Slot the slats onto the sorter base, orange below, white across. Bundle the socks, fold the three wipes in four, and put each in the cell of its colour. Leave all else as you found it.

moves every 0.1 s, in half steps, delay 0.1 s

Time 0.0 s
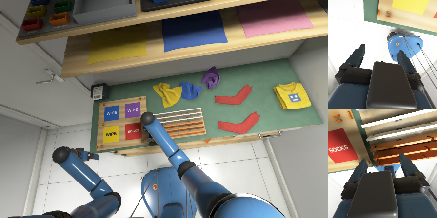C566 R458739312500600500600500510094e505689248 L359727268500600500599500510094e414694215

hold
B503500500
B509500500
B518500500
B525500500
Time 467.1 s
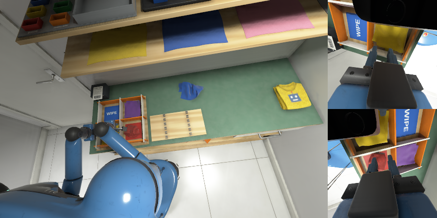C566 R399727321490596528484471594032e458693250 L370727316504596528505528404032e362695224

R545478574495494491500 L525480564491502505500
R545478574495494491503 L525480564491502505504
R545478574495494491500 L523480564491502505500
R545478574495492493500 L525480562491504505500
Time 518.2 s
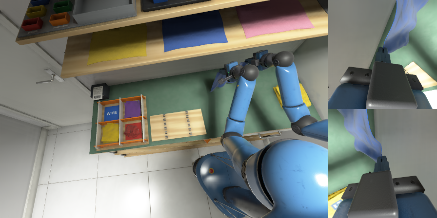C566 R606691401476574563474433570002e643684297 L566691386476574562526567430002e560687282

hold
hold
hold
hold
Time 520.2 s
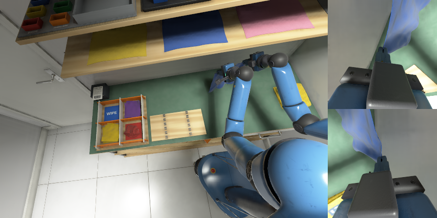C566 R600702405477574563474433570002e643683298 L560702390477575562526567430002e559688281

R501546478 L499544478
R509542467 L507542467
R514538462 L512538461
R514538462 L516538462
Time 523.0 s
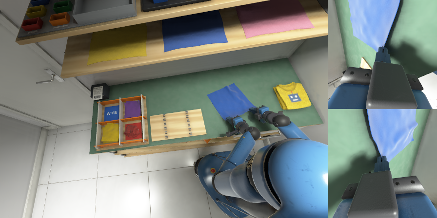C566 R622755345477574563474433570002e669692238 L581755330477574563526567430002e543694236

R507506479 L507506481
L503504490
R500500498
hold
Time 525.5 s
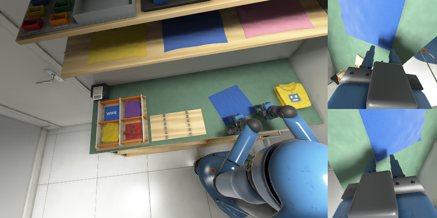C566 R624746348488593534467464587043e661695254 L579746331488594533533535412043e549694241

R486502569467500489500 L474502563469500489500
R486500567468500487503 L472500563469500489503
R489498561472500488500 L475500557471500490500
R490498553475500490500 L478500549477498492500
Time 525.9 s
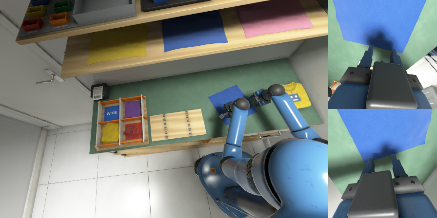C566 R621747362497599510465489593051e651691281 L573747345497599510534511407050e556693261

R492498539481500493500 L484498536483498495500
R494498525488500496500 L490498523486500496500
R498498512 L495498509
R500498502498500500500
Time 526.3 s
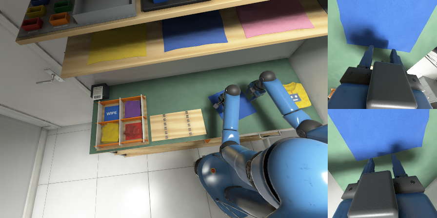C566 R620747369500600500465500594051e647686293 L571747351500600500535500406050e557691272

hold
hold
hold
hold
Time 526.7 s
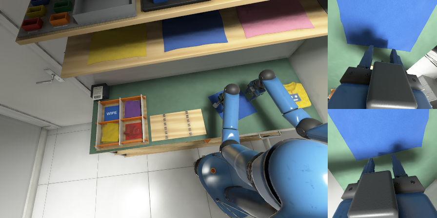C566 R620747369500600499465501594051e647686294 L571747350500600500535500406050e557691272

R495516503502498500500 L496516501500498500500
R493532505502496500500 L492532501500496500500
R493536503500494500500 L490538500500496500500
R493536503500494500500 L490538500
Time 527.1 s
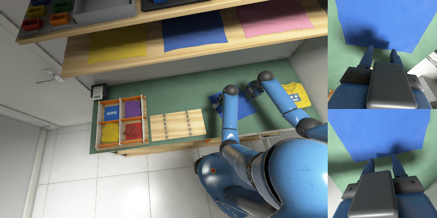C566 R619752370500600500462500593051e646685295 L569753351500600500537500407050e557691272

R493538503500496500500 L494538501500498500500
R495534503 L496534499
R500520502 L498520500
hold
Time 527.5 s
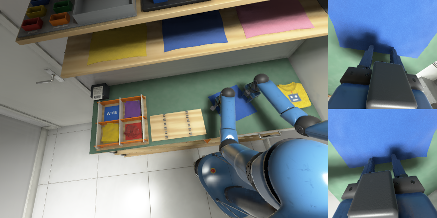C566 R618759370500600500460500592051e645684297 L568759351500600500538500407050e556691273

hold
R500500498
hold
hold
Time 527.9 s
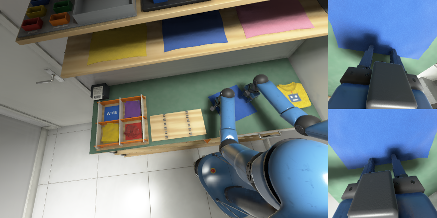C566 R618760370500600500460500592051e645684297 L568760351500600500538500407050e556691272

R500500500 L500502500
R500504500 L500504498
R500506500 L500506498
R500506500 L500506500
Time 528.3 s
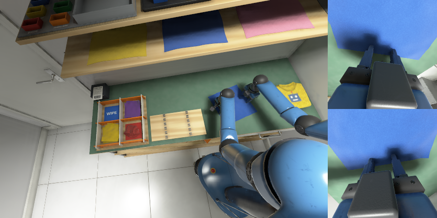C566 R618760370500600500461500592051e645684297 L568760351500600500538500407050e556691272

R500508500 L500508500
hold
R500508500500500500497 L500508500500500500497
L500506500
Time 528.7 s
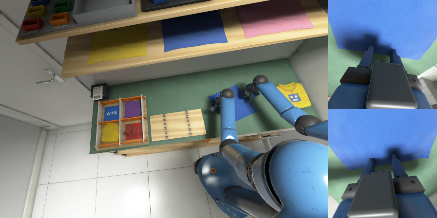C566 R618760370500600500461500592051e645684297 L568760351500600500538500407051e556691273

hold
R500506500
L500508500
hold
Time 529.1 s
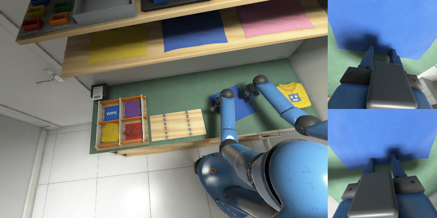C566 R618760370500600500461500592048e645684297 L568760351500600500538500407048e556691273

R500508500498500500495 L500506500500500500495
hold
hold
hold
R500506498500500500496 L500508500500498500496
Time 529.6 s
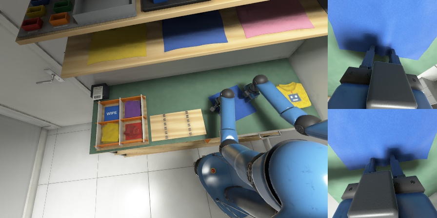C566 R618760370500600500461500592044e645684297 L568760351500600500538500407044e556691273

hold
R500508500 L500506500
hold
R500508500500500500496 L500506500500500500496
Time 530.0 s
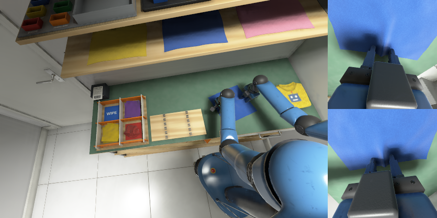C566 R618760370501600500460500592040e645684297 L568760351500600500538500408040e556691273

hold
hold
L500508502
R500508500498500502495 L500508502500500500495
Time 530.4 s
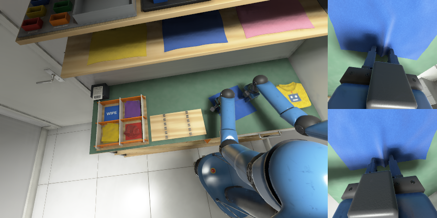C566 R618760370501600501460500592037e645684297 L568760351500600500538500408037e556691273

hold
R502506500500500500500 L498506500
hold
R500508500500500500496 L498506500500500500496
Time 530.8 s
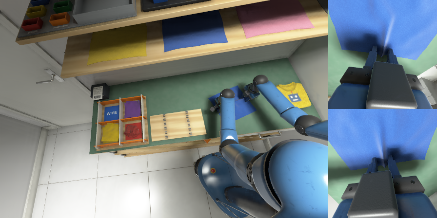C566 R618760370500600500460500592029e645684297 L568760351500600500538500408029e556691272

hold
L500508500
hold
R500508500498500500495 L500508500498500500495
hold
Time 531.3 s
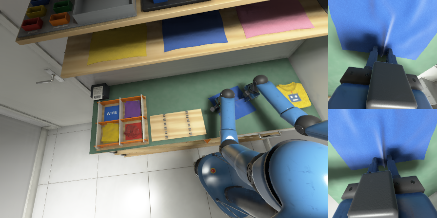C566 R618760370500600500460500592024e645684297 L568760351500600500538500408024e556691273

L498506502
hold
R502508498500500500496 L500508500500500500496
hold
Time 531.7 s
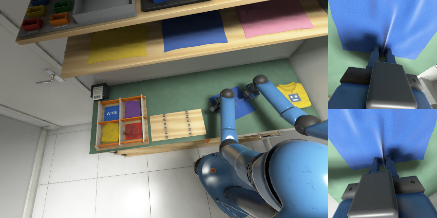C566 R618760370500600501460500592021e645684297 L568760351500600500539500408020e556691273

R500506498
L500506500
R500508500498500500495 L498506500500500500495
hold
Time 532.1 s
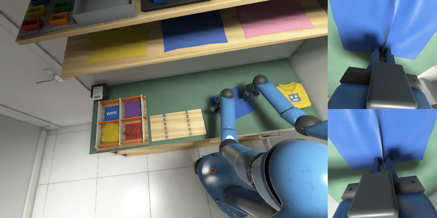C566 R618760370500600500460500592016e645684297 L568760351500600500538500408016e556691272

hold
L500508500
R502508498500500500492 L500508500498500500492
R502508498500500500492 L500508500498500500492
L498508500500500500495
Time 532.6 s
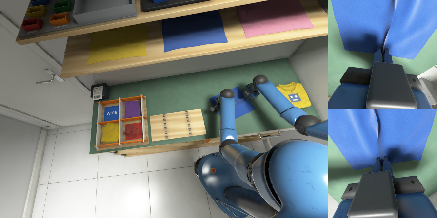C566 R618760370500600501460499592008e645684297 L568760351500600500539500408007e556691273

hold
hold
hold
hold
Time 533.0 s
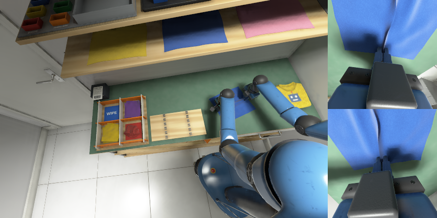C566 R618760370500600501460499592008e645684297 L568760351501600501539500408003e556691273

hold
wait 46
R502506498 L500504498
R502502498 L500502498
L500500500
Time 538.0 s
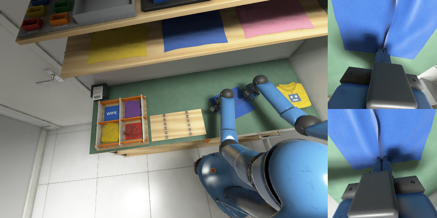C566 R618760370500600500460500592007e645684297 L568760351500600500539500408003e556691272

R500502498498500500495
hold
hold
hold
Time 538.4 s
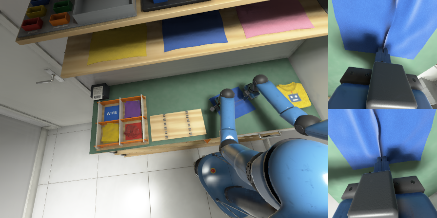C566 R618760370500600500460500592003e645684297 L568760351500600500539500408003e556691272

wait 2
R500494502502498500500 L498494500
R497484504 L498484500502498502500
R493472509502496502500 L498472500502496502500
R490462513504494503500 L496462499504494501500
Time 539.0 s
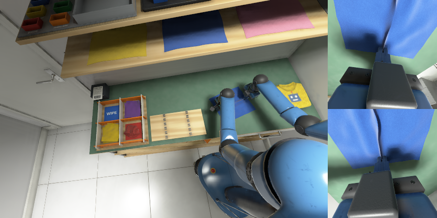C566 R617757371500600501459499591003e645684297 L568757351500600501540501408003e556691271

R487454516504494503500 L494454499504492501500
R485450518504494503500 L494450501504492503500
R483452522506492503500 L491450503503490505500
R478454525506490503500 L491454503506488503500
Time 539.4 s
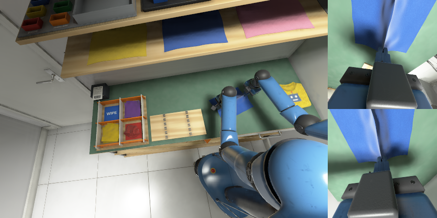C566 R615748375498600504455496589003e644683298 L567747351498600504545504411003e556692270

R475458529506486503500 L491460505506484503500
R473460532506482503500 L487464506505482505500
R469464534508482503500 L487462506505482505500
R467466533507482505500 L487464506505482505500
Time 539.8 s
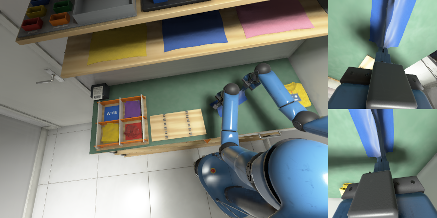C566 R609738381495600508445491583003e641680303 L564738352495600508555510417003e556692269

R467470533505482505500 L487470508505482505500
R466472537505480505500 L486474510507482505500
R462476539507480505500 L486478512505480505500
R460480536507482505500 L486482512505480505500
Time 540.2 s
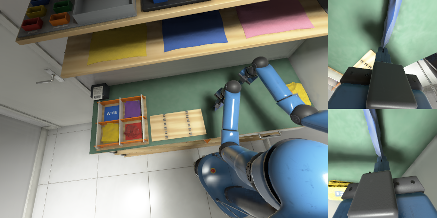C566 R601732389490599511434485574003e637674310 L561732354490599512566516426003e556691271

R465484533505482505500 L486486510505482505500
R470488528503484505500 L489488508503486505500
R476490523503488505500 L491490507504490503500
R483492516504492503500 L493494505502492502500
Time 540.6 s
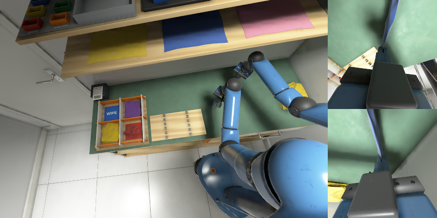C566 R594729396485598513426481564003e634668316 L559729356485598513574520435003e556691272

hold
R498500500 L500498500
R500500500
hold
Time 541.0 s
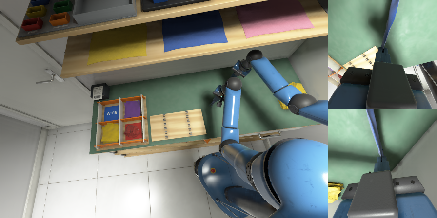C566 R592728398484598514425479562003e634667317 L558728357484598513575521437003e556691273

L500500500
hold
hold
hold
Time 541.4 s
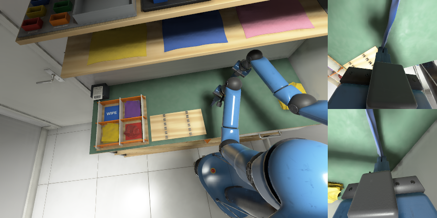C566 R592728398484598514425479562003e634667317 L558728357484598513575520437003e556691273

R503504496500500502500 L503504496502500500500
R507510493501500504500 L507510493504500503500
R512516490505500505500 L512518490505500507500
R514522488507500507500 L516520488507500509500
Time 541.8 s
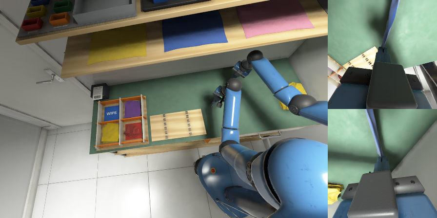C566 R593730397482597514425477562003e635670314 L559730356483597515575523438003e557692270

R521524483509500509500 L521522483509500509500
R525522480510500512500 L523520479510500512500
R528518476510500514500 L528518476512500512500
R528516476510500514500 L530516476512500512500
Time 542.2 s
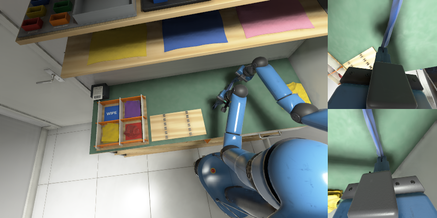C566 R598735393475595521427467560003e642679305 L564735352475594521573533440003e557693263

R528518476510498514500 L528518476510500512500
R528520478510500512500 L526520478510500512500
R528524478510500512500 L525524480510500512500
R525526480508500511500 L526526478508500511500
